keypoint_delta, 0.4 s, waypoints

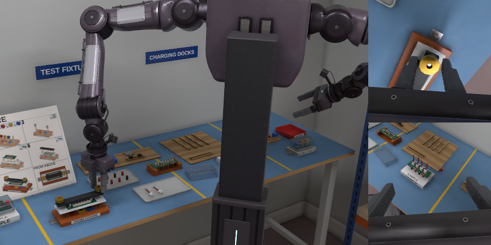R 449 642 1752, -76 52 39, 32 -22 92, 110. L -268 837 1454, 0 100 0, 82 0 -57, 37. Base. Camera 922, 1 38 93, 100 -2 0

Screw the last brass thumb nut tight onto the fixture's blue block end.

R500500500500500500500500500 L500500500509501547492501453 B500500500
